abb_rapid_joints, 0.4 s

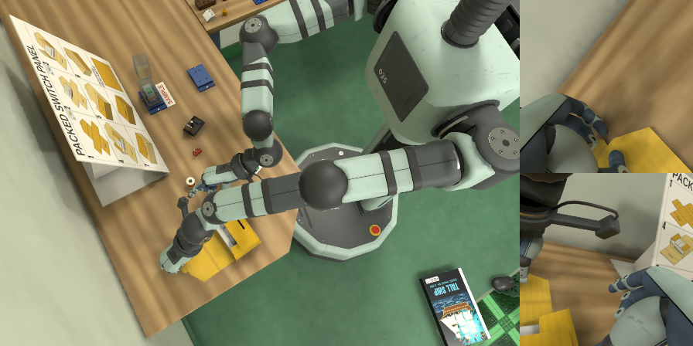R joints 69 11 91 89 50 72 -8, 557 47 60, 36 34 -87, 88 -43 20, 58, tips 17 -8 103, 13 89 104, 5 37 62, -9 34 55. L joints 93 -6 14 43 26 -20 6, 667 152 -1, -15 -4 -99, -94 -31 16, 12, tips 14 -22 91, 15 -56 90, 5 -37 63, -8 -34 55. Torso joints 739. Base. Camera 568 332 947, -16 -33 -93, -95 31 5
T_ROB_R: MoveAbsJ [69.0,10.5,90.7,89.1,50.3,71.7,-8.5], vmax, fine, tool0;
T_ROB_R: g_MoveTo 58.2;
T_ROB_R: Set_thumb [17.0,-8.1,102.9];
T_ROB_R: Set_index [12.6,88.7,103.7];
T_ROB_R: Set_middle [5.2,36.8,62.1];
T_ROB_R: Set_ring [-8.6,34.1,55.0];
T_ROB_L: MoveAbsJ [92.5,-5.8,13.9,43.1,25.8,-19.9,6.1], vmax, fine, tool0;
T_ROB_L: g_MoveTo 11.7;
T_ROB_L: Set_thumb [14.0,-22.2,90.9];
T_ROB_L: Set_index [14.5,-56.2,90.4];
T_ROB_L: Set_middle [5.3,-36.7,62.7];
T_ROB_L: Set_ring [-7.9,-33.7,55.4];
Set_torso [738.7];
Set_base [0.0,0.0,0.0];

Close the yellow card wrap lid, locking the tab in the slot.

T_ROB_R: MoveAbsJ [69.6,9.5,86.8,87.7,47.7,72.4,-8.9], vmax, fine, tool0;
T_ROB_R: g_MoveTo 54.9;
T_ROB_R: Set_thumb [4.0,-5.2,102.5];
T_ROB_R: Set_middle [5.2,36.8,62.2];
T_ROB_R: Set_ring [-8.6,33.9,54.6];
T_ROB_L: MoveAbsJ [94.4,-5.5,15.2,48.6,26.2,-16.9,7.0], vmax, fine, tool0;
T_ROB_L: g_MoveTo 11.9;
T_ROB_L: Set_thumb [14.1,-22.1,90.9];
T_ROB_L: Set_index [14.4,-57.1,92.4];
T_ROB_L: Set_middle [5.3,-36.9,62.5];
T_ROB_L: Set_ring [-8.7,-33.7,55.1];
Set_torso [737.6];
Set_base [0.0,0.1,0.0];
